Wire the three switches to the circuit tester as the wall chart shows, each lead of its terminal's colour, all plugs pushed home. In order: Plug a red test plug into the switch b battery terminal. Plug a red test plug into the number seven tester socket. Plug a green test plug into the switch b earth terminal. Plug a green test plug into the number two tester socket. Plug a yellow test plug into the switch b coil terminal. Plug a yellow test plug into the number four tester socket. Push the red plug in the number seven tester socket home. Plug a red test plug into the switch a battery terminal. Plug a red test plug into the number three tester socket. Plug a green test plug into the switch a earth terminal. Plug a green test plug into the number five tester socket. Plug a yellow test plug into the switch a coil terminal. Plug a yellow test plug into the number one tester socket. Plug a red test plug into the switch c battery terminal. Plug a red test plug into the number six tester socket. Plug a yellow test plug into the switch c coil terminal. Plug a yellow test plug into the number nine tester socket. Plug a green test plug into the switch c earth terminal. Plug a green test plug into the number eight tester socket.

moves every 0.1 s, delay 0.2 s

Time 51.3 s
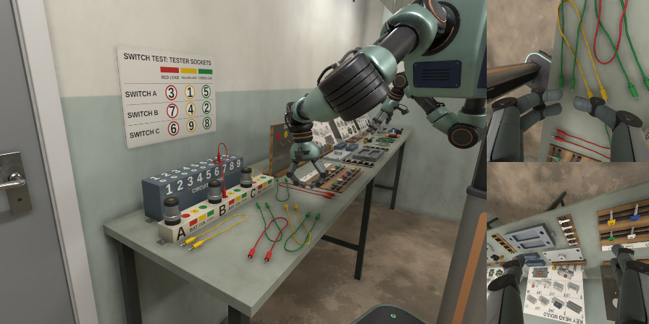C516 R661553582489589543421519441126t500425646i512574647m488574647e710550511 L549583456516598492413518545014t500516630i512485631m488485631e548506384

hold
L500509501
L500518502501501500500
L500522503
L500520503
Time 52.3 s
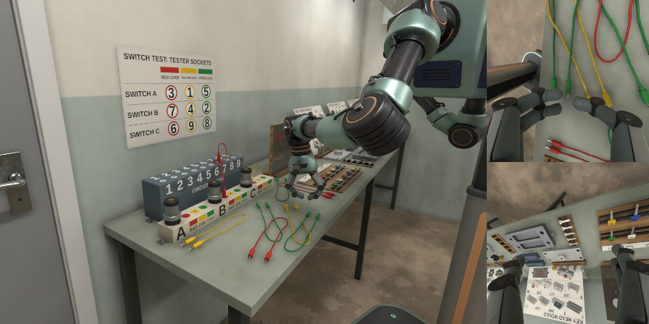C516 R661553582489589543421519441126t500425646i512574647m488574647e710550511 L548594458515598492413517547014t500516630i512485631m488485631e563525388

hold
hold
hold
L502507498500499499500
L503514497499499497500
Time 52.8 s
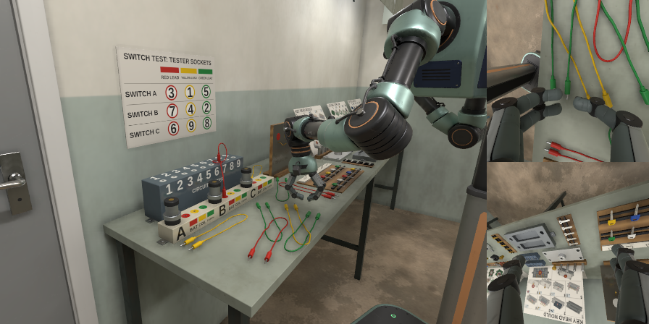C516 R661553582489589543421519441126t500425646i512574647m488574647e710550511 L548594458515598492413517547014t500516630i512485631m488485631e563525388

L504517496498499497500
L504517496498499497500
L504517497
L504516498
L504513498
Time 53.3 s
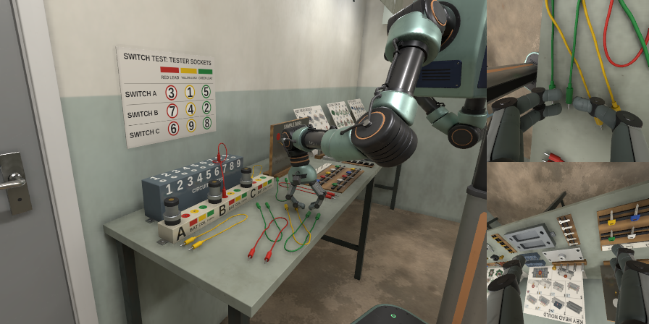C516 R661553582489589543421519441126t500425646i512574647m488574647e710550511 L550603456520597489414523545014t500516630i512485631m488485631e569531391

L503508498
L502504499
L501502499
L501501499
Lt500501500
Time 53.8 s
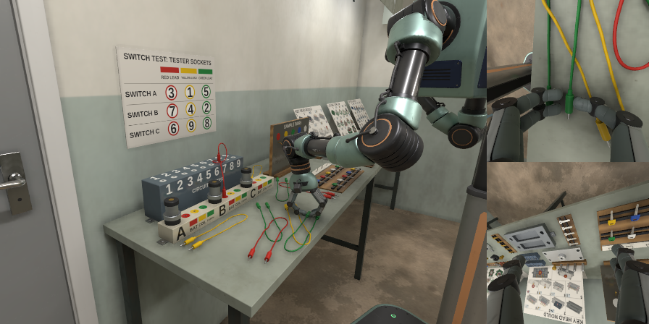C516 R661553582489589543421519441126t500425646i512574647m488574647e710550511 L551607456520597490414522545013t500515630i512485631m488485631e573534392

hold
hold
hold
L502501500
L502501501
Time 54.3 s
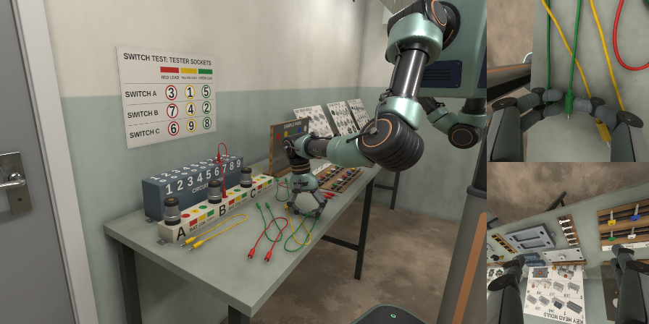C516 R661553582489589543421519441126t500425646i512574647m488574647e710550511 L551607456520598490413522545014t500516629i512485631m488485631e573534392

hold
Lt500501501
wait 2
Lt500496501i500505500m500505500
Lt500495501
Li500505500m500505500
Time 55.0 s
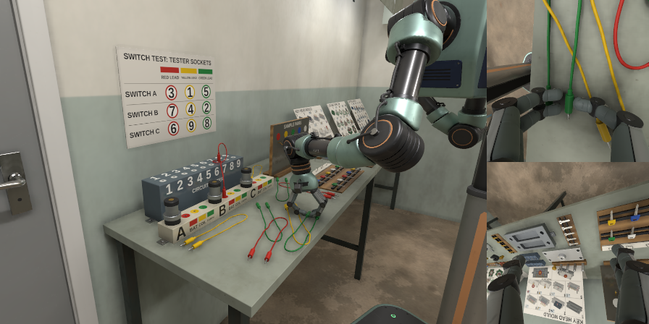C516 R661553582489589543421519441126t500425646i512574647m488574647e710550511 L551608456519598490413522545013t500516629i512485631m488485631e573534392

Lt500496500i500505500m500506500
L502500499t500500499i500501499m500502499
Lt500497498i500504498m500503498
Lm500504498
Lt500496498i500504498m500504498
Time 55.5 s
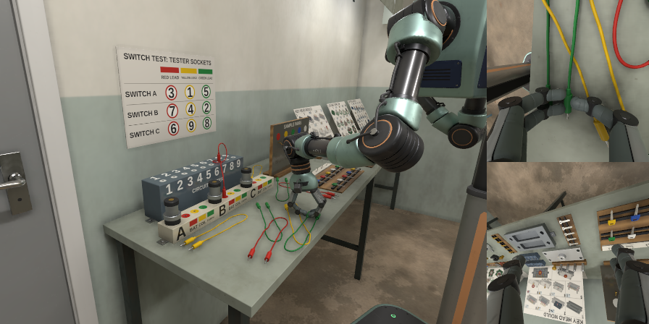C516 R661553582489589543421519441126t500425646i512574647m488574647e710550511 L551607457520598490413522545006t500513630i512490631m488490631e573534392

Lt500495498
Lt500495497i500505497
L502499499t500494497m500505497
L502497499
L501494499
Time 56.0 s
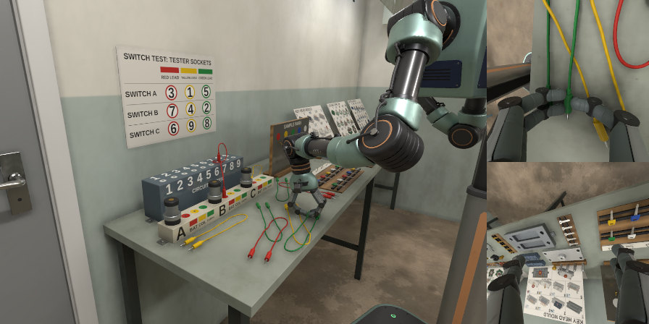C516 R661553582489589543421519441126t500425646i512574647m488574647e710550511 L551607457520598490413522545005t500512630i512490631m488490631e573534392

L501491499
L501488500
L500485500
L500487500
L501493499
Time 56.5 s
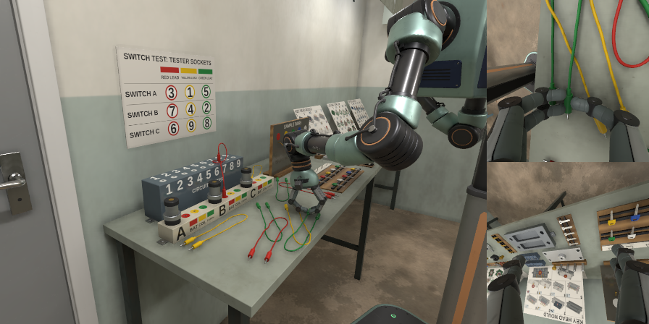C516 R661553582489589543421519441126t500425646i512574647m488574647e710550511 L551603457520597490413523545005t500512630i512490631m488490631e570531391

hold
hold
hold
L499488501500498503500t500490494i500508495m500508495
L498476502499495507500t500488492i500510494m500510494
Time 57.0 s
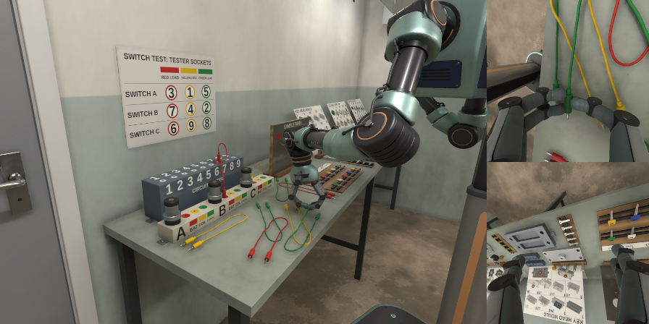C516 R661553582489589543421519441126t500425646i512574647m488574647e710550511 L551601456520597490413522544005t500512630i512490631m488490631e569530390

L497473503498491513500
L495476504498487518500t500487492i500511494m500511494
L493476505498484522500
L492477505499482524500t500487491i500512493
L490477505500480525500t500486491m500512493
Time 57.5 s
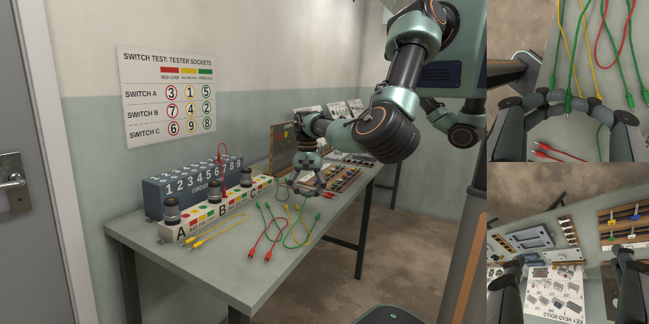C516 R661553582489589543421519441126t500425646i512574647m488574647e710550511 L548589458496599489404499527005t500512630i512490631m488490631e570529388

L489476503501478525500
L489475502502478524500t500486490i500513492m500513492
L488474502502478524500
L487472500502477523500t500485489i500514491
L487469499502475523500
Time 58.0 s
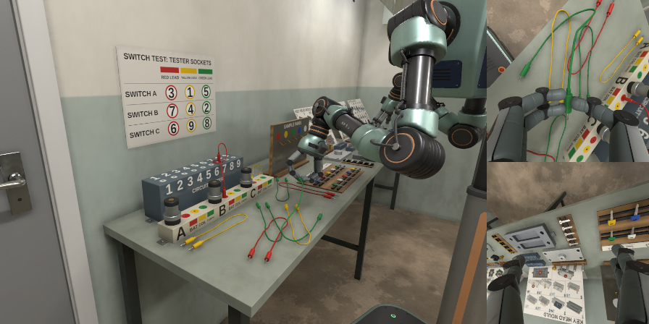C516 R661553582489589543421519441126t500425646i512574647m488574647e710550511 L541576461459590483410457489005t500512630i512490631m488490631e592543399

L487466497501475523500
L487462496501476523500
L487459494501476523500
L487458492502477523500
L488459490504478523500
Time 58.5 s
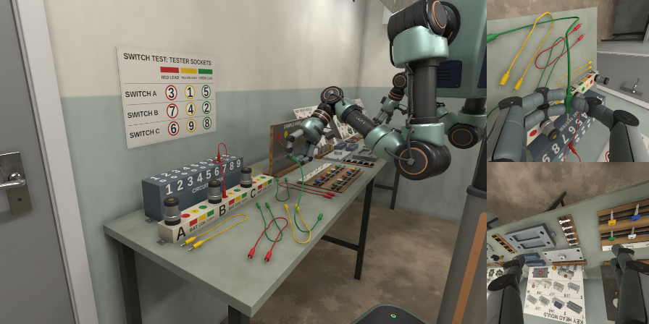C516 R661553582489589543421519441126t500425646i512574647m488574647e710550511 L533554458437567460454427450005t500512630i512490631m488490631e609550421

L488458490506478524500
L490462492509479524500
L492466495512481524500
L494469498515482523500
L495473501517483522500
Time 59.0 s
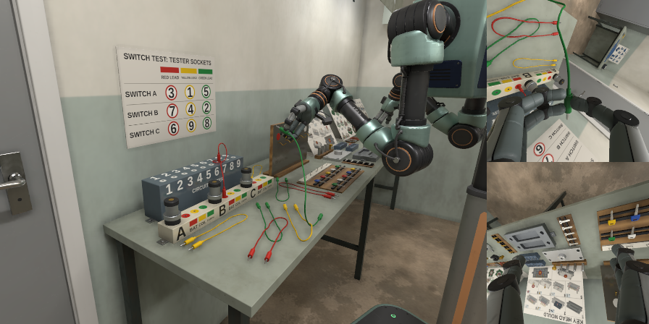C516 R661553582489589543421519441126t500425646i512574647m488574647e710550511 L527534455431547445509430429005t500512630i512490631m488490631e607551433

L495478504520485521500
L494483506521487520500
L493486507523488519500
L493488509524489519500
L493490510525490519500
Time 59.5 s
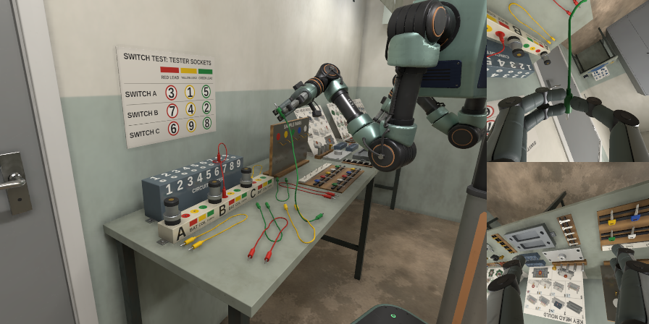C516 R661553582489589543421519441126t500425646i512574647m488574647e710550511 L524524458430544444549473417005t500512630i512490631m488490631e601551442

L494491511525490518500
L494490510526489517500
L495490510526489516500
L494489509527489517500
L495489508526489516500
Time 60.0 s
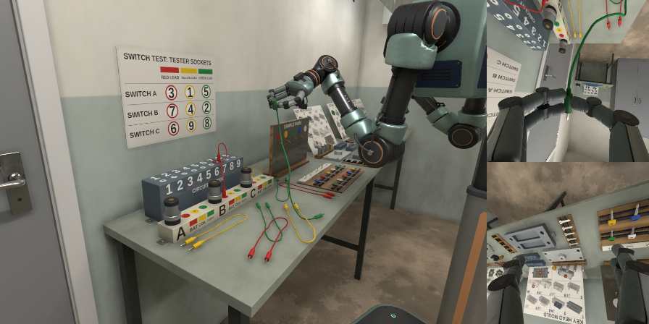C516 R661553582489589543421519441126t500425646i512574647m488574647e710550511 L520519464426547452564529429005t500512630i512490631m488490631e597550449

L495488507526488516500
L496487506525488516500
L496485504524487517500
L496482502524486518500
L496478499523485519500
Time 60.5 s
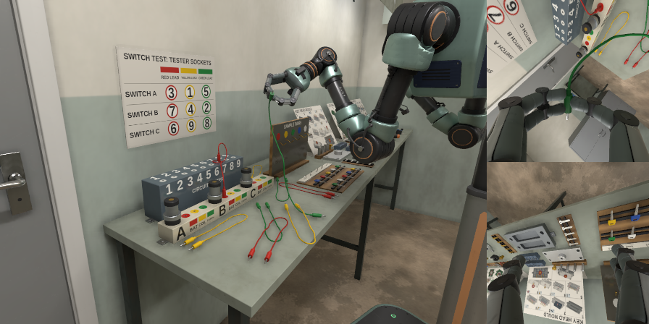C516 R661553582489589543421519441126t500425646i512574647m488574647e710550511 L518513468423546456562569464005t500512630i512490631m488490631e593548454

L496474495520484520500
L497468489513483522500
L500462484506480523500
L505457482498479523500
L509454481491479522500
